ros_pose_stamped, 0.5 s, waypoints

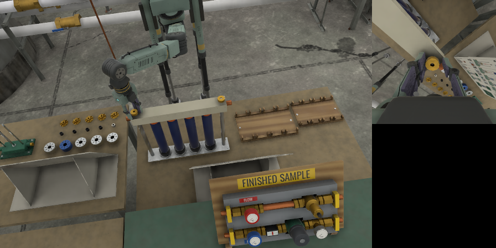R 809 -219 1059, 1 1 -100, 73 -69 0, 39. Base. Camera 1644 56 2007, -61 -5 -79, 10 99 -13
pose: {position: {x: 0.8086, y: -0.2193, z: 1.0589}, orientation: {x: -0.918, y: -0.397, z: -0.006, w: 0.002}}
gripper: {position: 0.0393}
base: {forward: 0.0000, left: 0.0000, turn_left: 0.000}

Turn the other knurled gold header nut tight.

pose: {position: {x: 0.8089, y: -0.2195, z: 1.0580}, orientation: {x: -0.981, y: -0.192, z: -0.005, w: 0.000}}
gripper: {position: 0.0255}
base: {forward: 0.0000, left: 0.0002, turn_left: 0.000}
